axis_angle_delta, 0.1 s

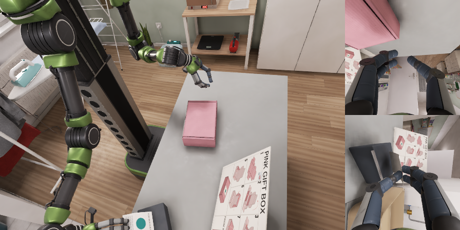R 370 -637 1024, 84 50 -21, 18 12 98, 0, tips 0 -7 144, 12 6 146, -12 5 146. L 512 73 1053, 62 -20 -76, 33 94 3, 20, tips 0 19 146, 12 -18 147, -12 -18 147. Base. Camera 710 -647 1769, -34 53 -78, 93 31 -19

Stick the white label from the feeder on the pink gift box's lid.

right position: -0.4 0.3 5.4; rotation: -0.95 -0.26 -0.19 4.5; thumb: 0.0 0.8 -0.4; index: 0.0 -0.7 -0.3; middle: 0.0 -0.8 -0.4
left position: 0.4 -0.1 -0.3; rotation: -0.92 0.21 0.33 7.8; gripper: 2.0; thumb: 0.0 0.0 0.0; index: 0.0 0.0 0.0; middle: 0.0 0.0 0.0
base: 0.0 0.0 0.0
